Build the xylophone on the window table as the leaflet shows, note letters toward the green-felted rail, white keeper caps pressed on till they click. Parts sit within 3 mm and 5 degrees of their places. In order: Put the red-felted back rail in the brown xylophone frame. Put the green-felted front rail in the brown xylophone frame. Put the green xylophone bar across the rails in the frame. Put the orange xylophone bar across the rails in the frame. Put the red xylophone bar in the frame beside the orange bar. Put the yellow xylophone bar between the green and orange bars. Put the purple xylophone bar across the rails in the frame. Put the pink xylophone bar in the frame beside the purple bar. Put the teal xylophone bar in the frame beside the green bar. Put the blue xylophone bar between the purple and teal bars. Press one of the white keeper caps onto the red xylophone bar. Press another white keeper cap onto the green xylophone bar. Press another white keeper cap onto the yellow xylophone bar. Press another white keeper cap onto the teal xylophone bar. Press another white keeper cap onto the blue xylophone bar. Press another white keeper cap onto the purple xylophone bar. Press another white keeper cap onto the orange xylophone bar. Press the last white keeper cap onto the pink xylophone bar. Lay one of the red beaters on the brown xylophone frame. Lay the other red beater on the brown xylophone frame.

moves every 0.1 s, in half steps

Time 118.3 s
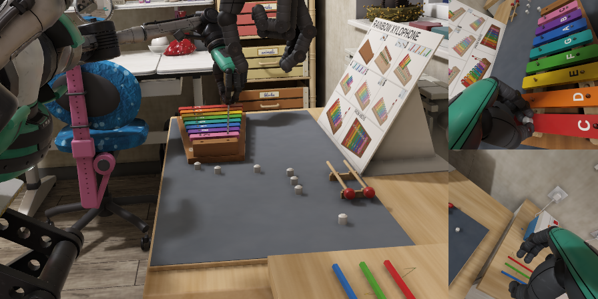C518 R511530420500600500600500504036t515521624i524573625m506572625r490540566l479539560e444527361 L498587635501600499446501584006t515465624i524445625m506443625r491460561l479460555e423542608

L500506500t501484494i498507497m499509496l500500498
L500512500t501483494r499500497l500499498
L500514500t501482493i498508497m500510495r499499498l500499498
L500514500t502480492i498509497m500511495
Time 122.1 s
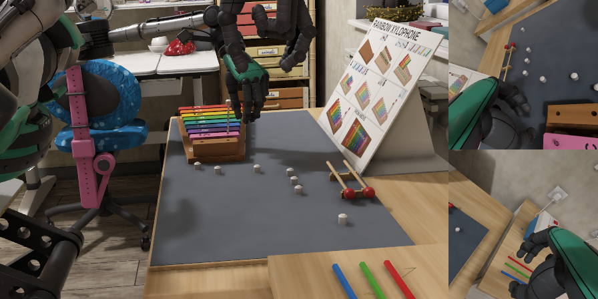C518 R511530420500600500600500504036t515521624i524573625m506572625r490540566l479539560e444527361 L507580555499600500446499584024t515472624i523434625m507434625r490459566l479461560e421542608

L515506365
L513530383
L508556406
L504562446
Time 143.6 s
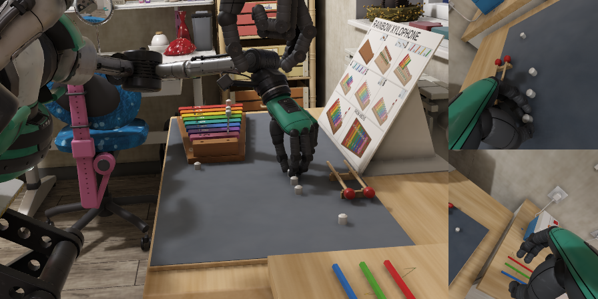C518 R511530420500600501600500504036t515521624i524573625m506572625r490540566l479539560e444527361 L528598522499600499446500584013t515466624i524437626m506439625r490460566l479461560e450559592

Li500505500m500504501
Lt500497499i500503499m500502499r500500499l500500499
Lt499500500i500503500m500501500r500499500
Lt500497499i500502499m500502499
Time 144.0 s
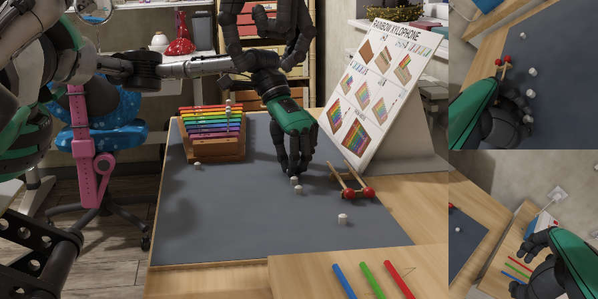C518 R511530420500600500600500504036t515521624i524573625m506572625r490540566l479539560e444527361 L528598522499600499446500584009t515465624i524441626m506441625r490460566l478461559e450559592

Lt501493498i499504499m500504498r500500498l501499498
Lt501489497i499505499m500506498r500500497l501499497
Lt501490497i499504499m500504498
Lt501492497r500500497l500500498
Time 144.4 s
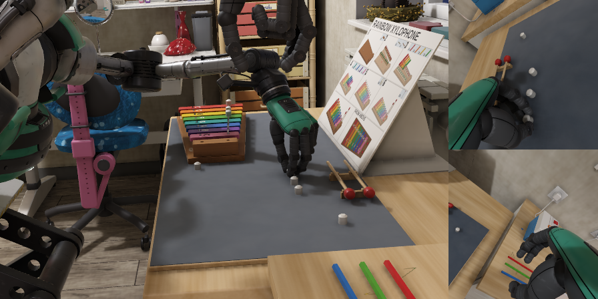C518 R511530420500600500600500504036t515521624i524573625m506572625r490540566l479539560e444527361 L528598522499600499446500584006t515463624i524441625m506442625r490459563l479460556e450559592

Lt501494499i499503499m500503499r500500497l500500498
Lt500496499m500502499l500500498
L500496500t501494499m500503499r500500497l500499498
L500476500t501490496i499505498m499505498l500499498
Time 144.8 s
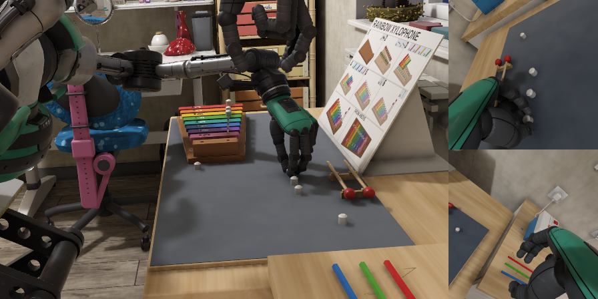C518 R511530420500600500600500504036t515521624i524573625m506572625r490540566l479539560e444527361 L528598522499600499446500584007t515463624i523441625m507442625r490460559l479460553e450559592

L498450503500498500500t501489496i499506498r500499497l500499498
L490422522500486500500t501488496i499507498m500506498l500499498
L480410546500472500500m500506498
L467430577500452500500r499499499
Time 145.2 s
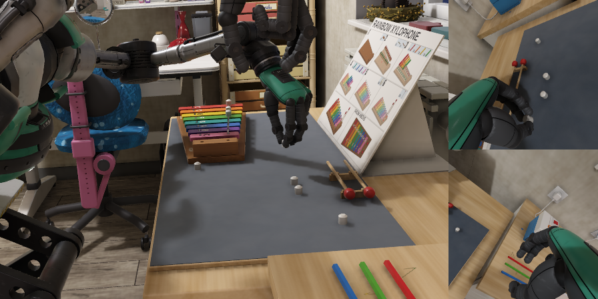C518 R511530419500600501600500504036t515521624i524573625m506572625r490540566l479539560e444527361 L525583528500600499436501577005t515463624i524442626m506443625r490459557l478458551e447554596

L459460597502440501500e410456559
L454486608502434501500e398454556
L456494610500432500500r500499499e395452545
L454502608499432502500
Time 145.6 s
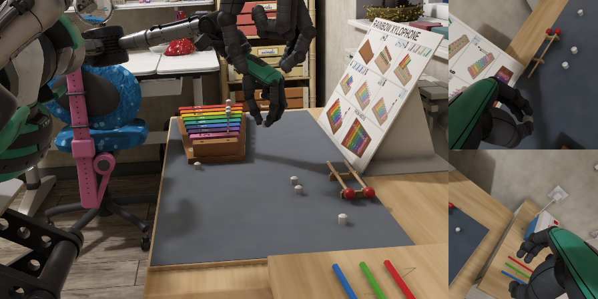C518 R511530420500600501600500504036t515521624i524573625m506572625r490540566l479539560e444527361 L516580550500600500408500539005t515463624i524442626m506443625r490458556l478458551e428545606

L456498610502432501500
L454500608502432501500
L454500608502432501500
L456498610499432502500
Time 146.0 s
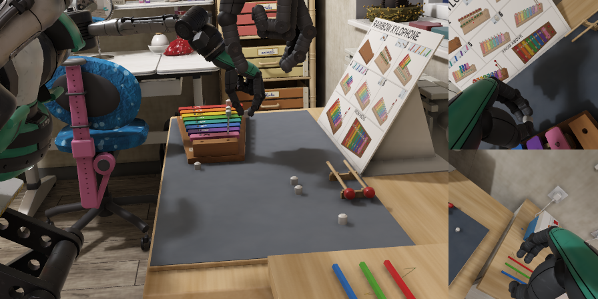C518 R511530420500600501600500504036t515521624i524573625m506572625r490540566l479539560e444527361 L507580572500600500400500492005t515463624i524442626m506443625r490457556l478458551e409536610

L456500610499432502500
L456502605502434501500
L460506596502440501500e459482493
L473516564502460501500
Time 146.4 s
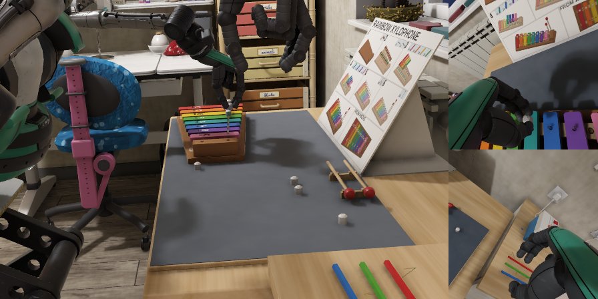C518 R511530419500600501600500504036t515521624i524573625m506572625r490540566l479539560e444527361 L498580593500600500413500450005t515463624i524442626m506443625r490457556l478458551e397529609

L488526530502480501500
L497522508
hold
hold
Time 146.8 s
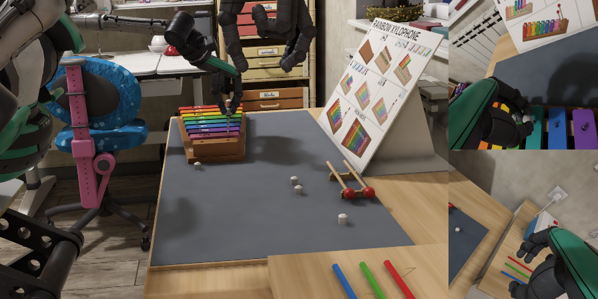C518 R511530420500600501600500504036t515521624i524573625m506572625r490540566l479539560e444527361 L498584595499600501416500446005t515463624i524442626m506443625r490457556l478458551e396529608

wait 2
L501500498
L501504498498502499500
L498508499
L497510501
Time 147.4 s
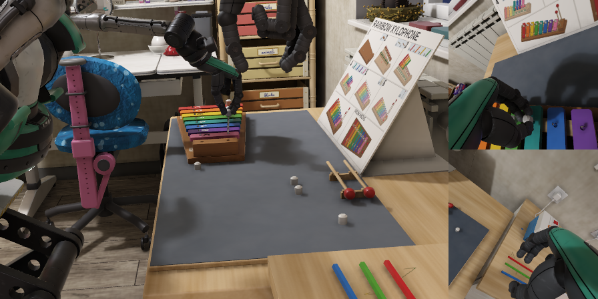C518 R511530420500600500600500504036t515521624i524573625m506572625r490540566l479539560e444527361 L498585595499600500415500447005t515463624i524442626m506443625r490457556l478458551e396529608

L500510500
L501508498
hold
hold
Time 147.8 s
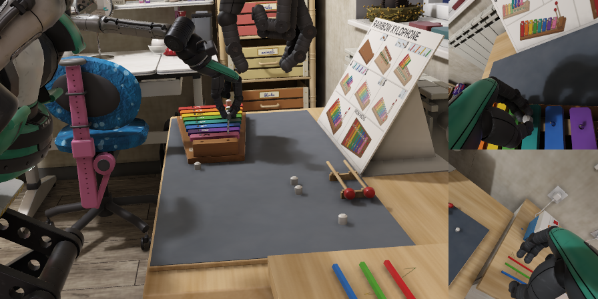C518 R511530420500600500600500504036t515521624i524573625m506572625r490540566l479539560e444527361 L498586594500600500415500447005t515463624i524442626m506443625r490457556l478458551e396529608

hold
L500502500t502484494i499509497m500508496
L500508500t503477490i498512495m499511494
L500512500
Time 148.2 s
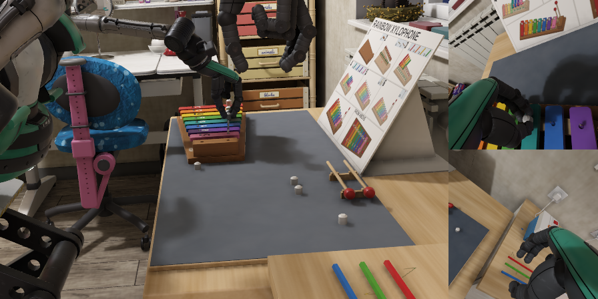C518 R511530420500600500600500504036t515521624i524573625m506572625r490540566l479539560e444527361 L498587595500600500415500447004t515462624i524443625m506443625r490457556l478458551e396529608

L500514500t503477490m500511494
L500516500m500511495
hold
L498512499
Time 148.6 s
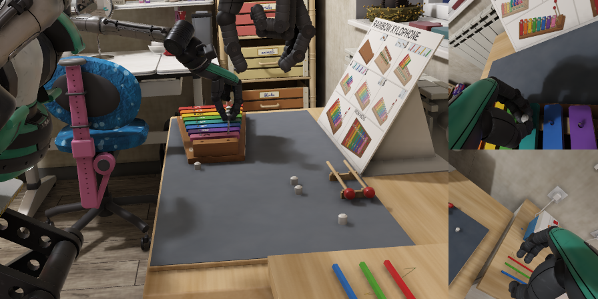C518 R510530419500600501600500504036t515521624i524573625m506572625r490540566l479539560e444527361 L498588595500600500415500447003t516462623i524443625m505444624r490457556l478458551e397529608

L498512499
L500514500
hold
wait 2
L500504500t501486495i498507498m500506497
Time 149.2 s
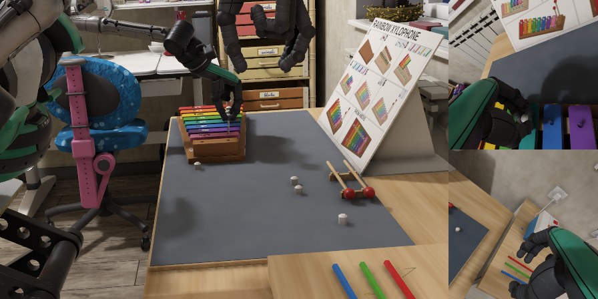C518 R510530419500600501600500504036t515521624i524573625m506572625r490540566l479539560e444527361 L498588594500600501415501447002t515461623i524443625m505444624r490457556l478458551e396529608

Lt500498500i500501500m500501500
L499500502t500501500i500499500m500499500
L497498501t500501500i500498500m500498500
L500496500t500501500i500498500m500498500
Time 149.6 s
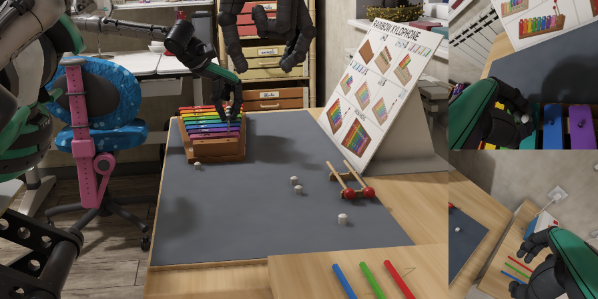C518 R511530419500600501600500504036t515521624i524573625m506572625r490540566l479539560e444527361 L498588594500600500415500447007t515464624i524441625m505442624r490457556l478458551e396529608

L500498500t500502500i500498500m500498500
Lt500506500i500495500m500494501r500501502l500501501
Lt500506500i500495500m501493501r500503503l501503503
Lm501496500r500502506l501502505
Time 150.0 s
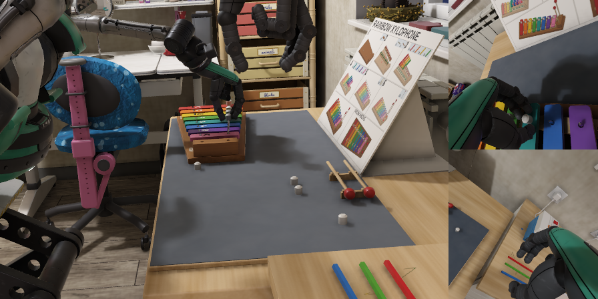C518 R511530420500600501600500504036t515521624i524573625m506572625r490540566l479539560e444527361 L498588595500600500415500447017t515469624i524436625m505436625r490459558l478460552e396529608

L500494500t500503500m501498500r500501504l500501503
L500474500t500503500i499498500m501499500l500500502
L503452492r500500502l500500502
L517456451i500499500m500499500
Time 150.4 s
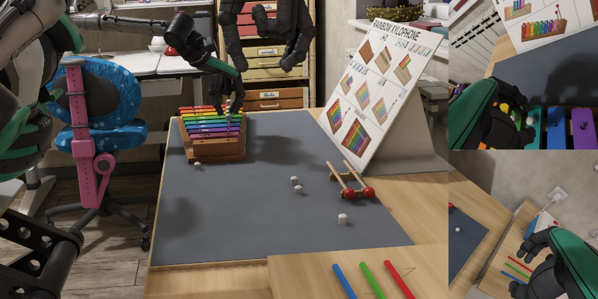C518 R511530420500600500600500504036t515521624i524573625m506572625r490540566l479539560e444527361 L498583594500600500415500447023t515472624i523434625m506434625r490460562l478461556e396528608

L534474406m500499500r500500502l501500502
L546490380r500500502
L549496375499498502500r500500502l500500502
L547500371r500500502
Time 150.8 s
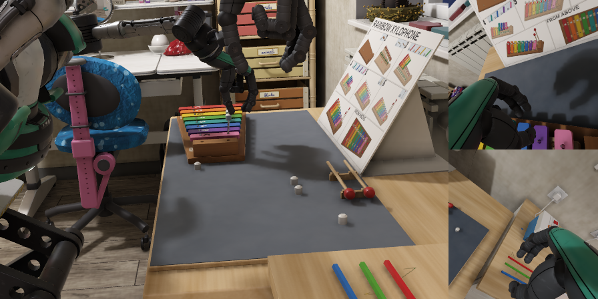C518 R511530420500600500600500504036t515521624i524573625m506572625r490540566l479539560e444527361 L506580573499600500416499446024t515473624i524434625m506434625r490460565l479461559e416540609

L547500371l500500501e639568461
L546500373e637554443
L547498371e632544428
L547500371e623536415
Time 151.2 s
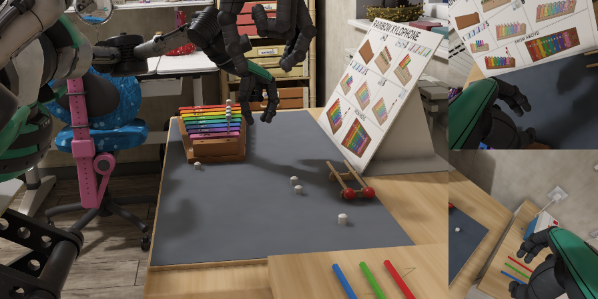C518 R511530420500600500600500504036t515521624i524573625m506572625r490540566l479539560e444527361 L515580547498600500416499446024t515473624i524434625m506434625r490460566l479461560e444552598

L547500371e613524406
L546502373e600514400
L545506374e588492404
L540530390e566492416
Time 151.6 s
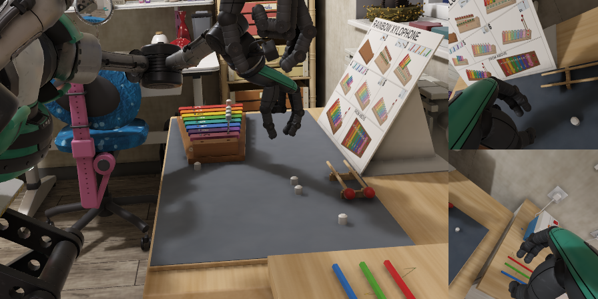C518 R511530420500600500600500504036t515521624i524573625m506572625r490540566l479539560e444527361 L524580524498600500416498446024t515473624i524434625m506434625r490460566l479461560e465555579

L530556412e542508432
L518562450
L506550480
L500528500
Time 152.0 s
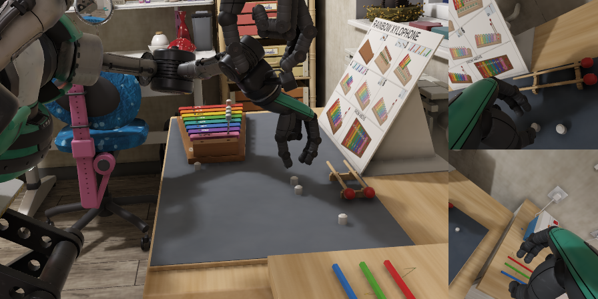C518 R511530419500600500600500504036t515521624i524573625m506572625r490540566l479539560e444527361 L530591509498600500416498446024t515473624i524434625m506434625r490460566l479461560e470557569

hold
hold
hold
L493514503
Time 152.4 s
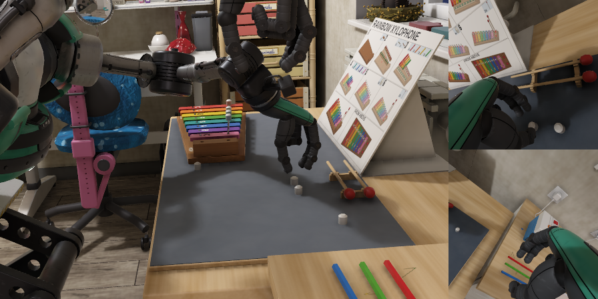C518 R511530419500600501600500504036t515521624i524573625m506572625r490540566l479539560e444527361 L530592509499600500416499446024t515473624i524434625m506434625r490460566l479461560e469558570

L490530505t500498500i500502500m500502500
L491534506503500499500i500501500m500501500
L496524502t501494499i499503499m500503499r500500498l500500498
L498512499500500500500t500501500i499500500m501500500r500500499l501500500
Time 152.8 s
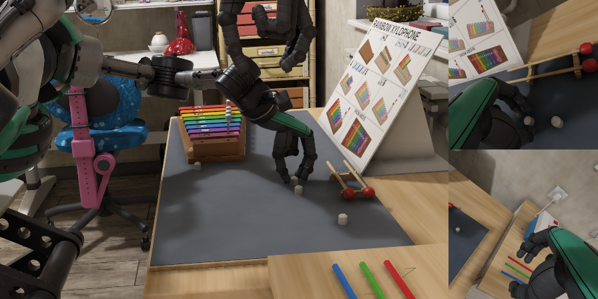C518 R511530420500600501600500504036t515521624i524573625m506572625r490540566l479539560e444527361 L528598510499600501416499446018t515469624i523436625m506436625r490460565l478461559e468560571

Lt500497500i500502500m500502500
Lt500501501i501500501m500500501r500500501l500500501
Lt500498500m500501500
Lt500494498i499503499m500504499r500500498l500499498
Lt500496500i500505500m500505500r500500501l501500500
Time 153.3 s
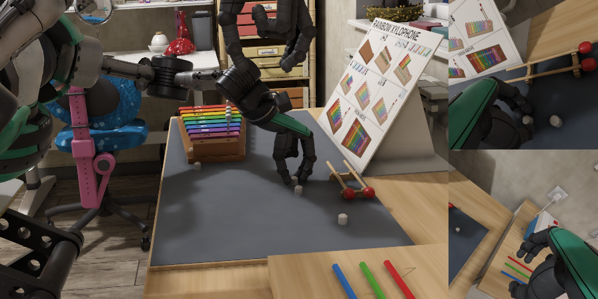C518 R511530420500600501600500504036t515521624i524573625m506572625r490540566l479539560e444527361 L528599510499600500416499446013t515466623i523438625m506438625r490460565l479461558e468561571

Li500505500r500500501l500500501
hold
Lt500499499m500502499
Lt500494498i499502499m500504498r500500497l500500498
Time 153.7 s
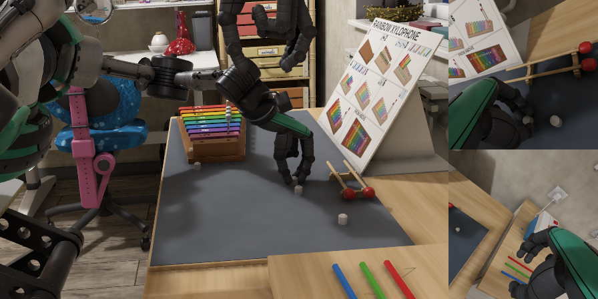C518 R511530420500600501600500504036t515521624i524573625m506572625r490540566l479539560e444527361 L528599510499600500416499446009t515466624i524441625m506441625r490460566l478461560e468561571

Lt500493498i499503499l501500497
Lt500495499i499502499r500500497
Lt500495499i500502499r500500497l501499497
Li500503499r500500497
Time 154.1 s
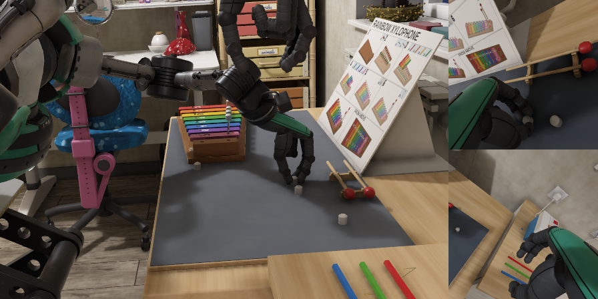C518 R511530420500600501600500504036t515521624i524573625m506572625r490540566l479539560e444527361 L528599510499600500416499446007t515464624i523442625m507442625r490460562l479460556e468561571

Lt500494498m499504499r500500497l500500498
Lr500500497l500500498
L500494500
L499472502i499503499r500499498l500499498
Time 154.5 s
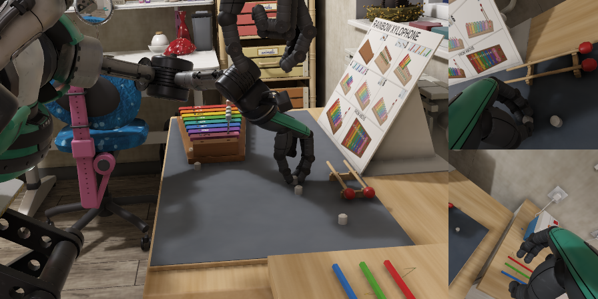C518 R511530420500600500600500504036t515521624i524573625m506572625r490540566l479539560e444527361 L528598510498600501416499446006t515464623i524442625m506442625r490460559l479460553e468561571

L498444506
L487418532500506500500e492462531
L473410564500512500500r499499498l500499499e472456563
L461432598500518500500e437466598
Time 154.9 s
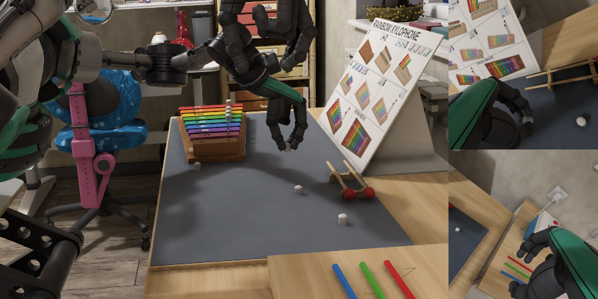C518 R511530419500600501600500504036t515521624i524573625m506572625r490540566l479539560e444527361 L525582518499600500413499451006t515464623i523443625m506442625r490459557l478459552e466554577

L451468621500524500500t500492498i499504499m500505498r500499499l500499499e403478614
L446490632500526500500t500491498r500498499e374478619
L445498634500526500500t500490497i499505499e354468609
L445500634499526502500m500506498e340456590
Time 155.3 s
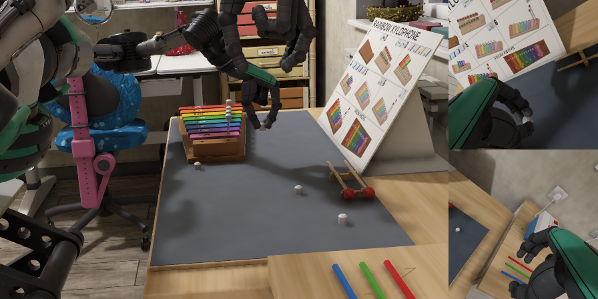C518 R511530420500600501600500504036t515521624i524573625m506572625r490540566l479539560e444527361 L514580544500600500406500467006t515463624i523443625m506442625r490457556l478458551e443549600

L446500632499528502500e331442567
L445498634500528500500
L446500632500526500500
L448500629500524500500e355434500
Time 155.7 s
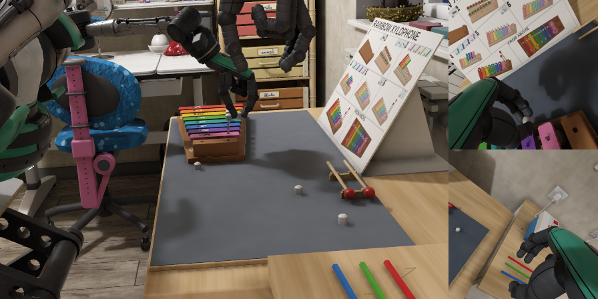C518 R510530420500600501600500504036t515521624i524573625m506572625r490540566l479539560e444527361 L503580571500600500401500486005t515463624i523443625m506442625r490457556l478458551e409536610

L453502617500522500500e385448486
L467514581500514500500
L484528540500508500500
L497522512
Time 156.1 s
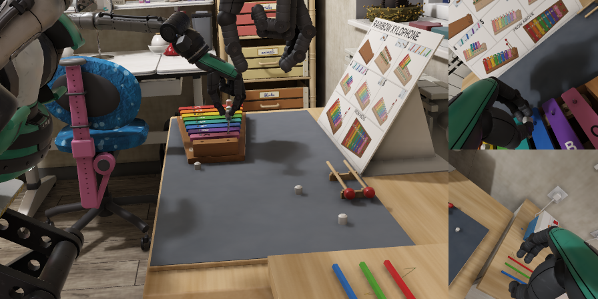C518 R511530420500600501600500504036t515521624i524573625m506572625r490540566l479539560e444527361 L498584585500600500400500495005t515463624i523443625m506442625r490457556l478458551e392528608

Lt499494498i500503499m500504498
hold
L498500499
hold
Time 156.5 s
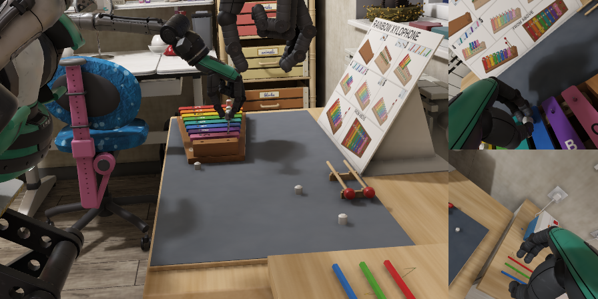C518 R511530420500600501600500504036t515521624i524573625m506572625r490540566l479539560e444527361 L498584585500600500400500495006t515464624i524443625m506442625r490457556l478458551e392528608

L501502498502500501500
L502502497
L502504497
L499506497t500493498i499504499m500505498
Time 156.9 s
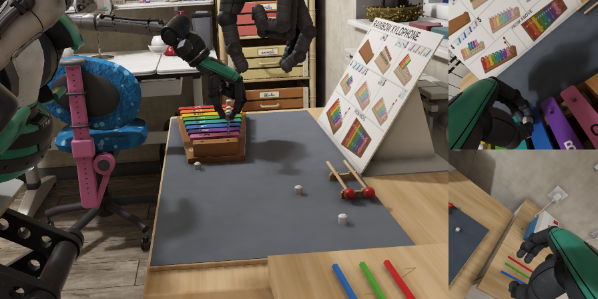C518 R511530420500600500600500504036t515521624i524573625m506572625r490540566l479539560e444527361 L498585585500600501400500495006t515464624i524443625m506442625r490457556l478458551e393528608

L498510499t500492498
L500510500
hold
hold
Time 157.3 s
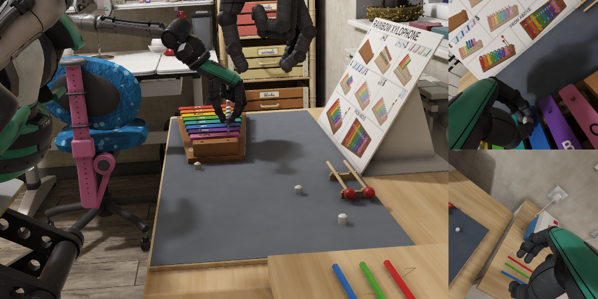C518 R511530420500600500600500504036t515521624i524573625m506572625r490540566l479539560e444527361 L498586585500600500400500495006t515464624i524443625m506442625r490457556l478458551e393528608

hold
Lt501489496i499505498m500506497
L498504499t502482493i498508496m499509495r500500501
L500510500t502481492m499510495
L500514500t502484494i499508497m500509496r499500500
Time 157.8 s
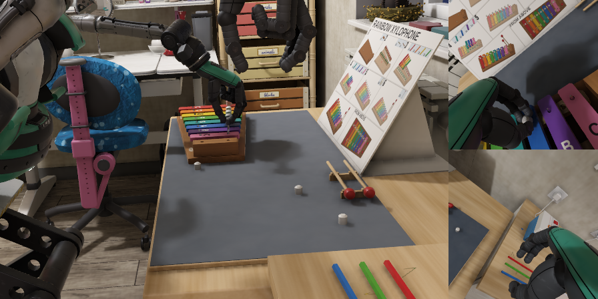C518 R511530419500600501600500504036t515521624i524573625m506572625r490540566l479539560e444527361 L498587585500600501400500495004t515463623i523444625m505443624r490457556l478458551e393528608

L500516500t502483493m500509496r500500499
L500516500t502481493i498509497m500510496
L498514499t502478491i497510496m499511495
L498514499t502477490i498510496m500512495
hold
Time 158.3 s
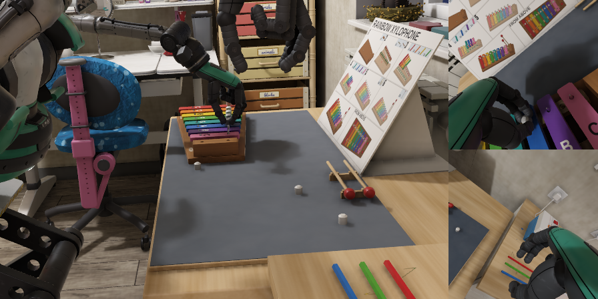C518 R510530419500600501600500504036t515521624i524573625m506572625r490540566l479539560e444527361 L498588585501600501400501495004t516463623i523445625m506443624r490457556l478458551e393528608

L499514502
L498516499
hold
hold
L500502500t501482493i497508497m499509496
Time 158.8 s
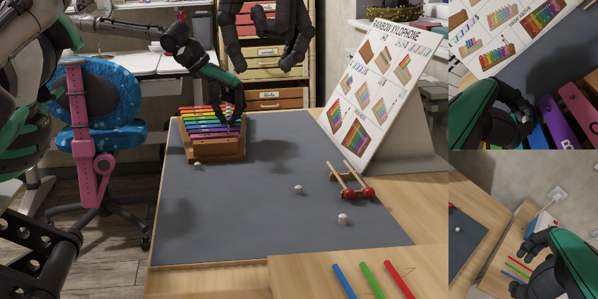C518 R510530419500600501600500504036t515521624i524573625m506572625r490540566l479539560e444527361 L498588585501600501400501495004t516463623i525445624m507443624r490457556l478458551e393528608

L498504499t500494498i499503499m500503499
L501500498t500501500i501500500m500500499
L498496499t500501500i501499500m500499500
Lt500501500i500498500m500498500
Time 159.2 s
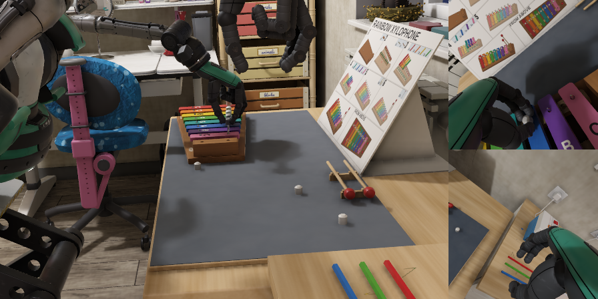C518 R511530419500600500600500504036t515521624i524573625m506572625r490540566l479539560e444527361 L498587585500600501400500495007t516465624i525443625m507442625r490457556l478458551e393528608

Lt500502500i500497500m500498500
Lt500505500i500494500m500494500r500501501l500501501
Lt499505500i499494500m500494500r500501502l500500503
Lr500502506l500501504
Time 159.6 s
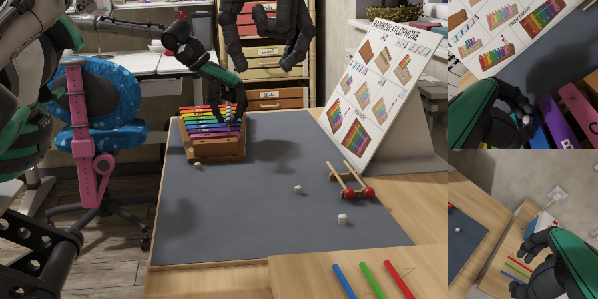C518 R511530419500600501600500504036t515521624i524573625m506572625r490540566l479539560e444527361 L498587585500600501400500495017t516469624i525438625m507436625r490458557l478459552e393528608

L500496500t499503500i499497500m500497500r500501504l501503504
L500474500m500499501r500503504l501502504
L504452491500498500500t500502501i500498501r500502503l501501504
L518458450501484503500r500501503
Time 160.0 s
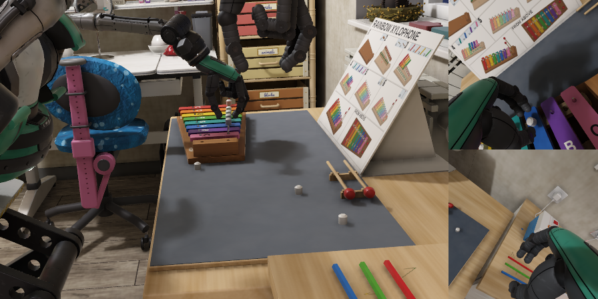C518 R511530420500600500600500504036t515521624i524573625m506572625r490540566l479539560e444527361 L498583584500600501400500495023t515472624i524434625m507434625r490461563l479461558e393528608

L535478404501468503500
L547494375500458500500r500499501l500500501
L550496370501454498500r500499501
L548498369500454500500r500499501e686586462
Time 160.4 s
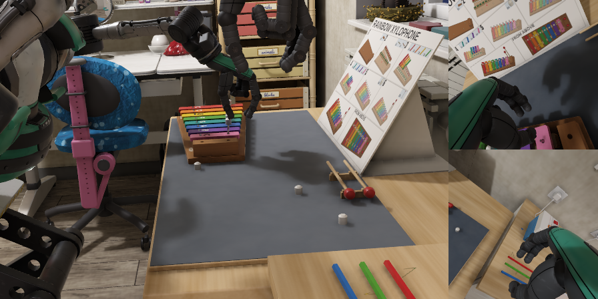C518 R511530420500600500600500504036t515521624i524573625m506572625r490540566l479539560e444527361 L506580562498600500405499469024t515473625i524434626m507434626r490460565l479461559e417541609

L549498368500454500500r500499501e689574431
L548498367500456500500e680558404
L546500365500456500500e663530386
L546502365502456501500e645488377
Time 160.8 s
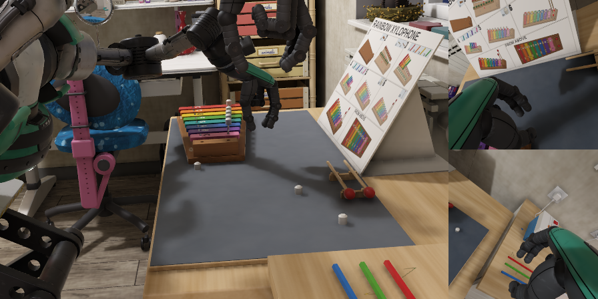C518 R511530420500600500600500504036t515521624i524573625m506572625r490540566l479539560e444527361 L514580539498600499417498444024t515473625i524434626m507434626r490460566l479461560e453552592

L548498367503456499500e624440373
L547500368503456499500e603416366
L545504374501456498500e578420360
L539530387498462499500e554444368
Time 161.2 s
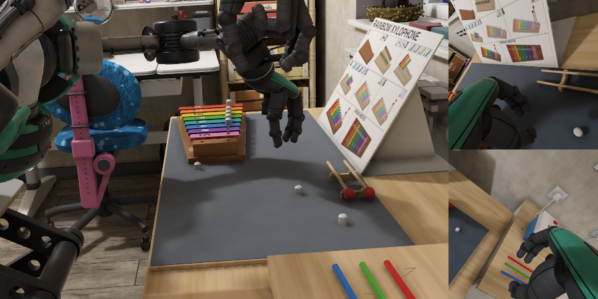C518 R511530419500600500600500504036t515521624i524573625m506572625r490540566l479539560e444527361 L525580509498600501442499419024t515473625i524434626m507434626r490460566l479461560e475539564

L531556411498470499500e534468388
L519562448498482499500e517484433
L507548481e507490471
L501526498e500494496
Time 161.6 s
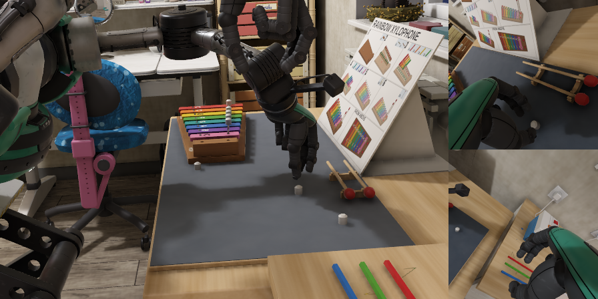C518 R511530419500600501600500504036t515521624i524573625m506572625r490540566l479539560e444527361 L530591497498600500454499411024t515473625i524434626m507434626r490460566l479461560e480534548

hold
hold
hold
L496516502e500494500
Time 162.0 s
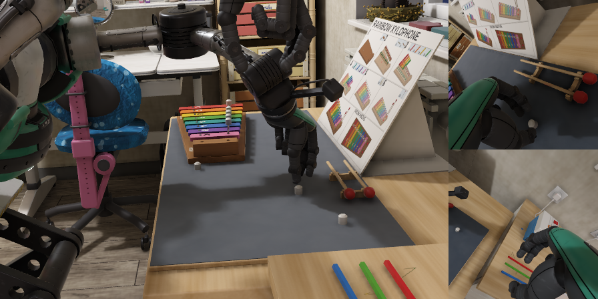C518 R511530419500600501600500504036t515521624i524573625m506572625r490540566l479539560e444527361 L530592497498600500454499411024t515473625i524434626m507434626r490460566l479461560e479534549

L492532505t500498500i500502500m499501500e499494502
L492534505t500494499i499504499m499503499l500500499e500498500
L496524502t500498500i500502500m500502500l501500500
L497512501
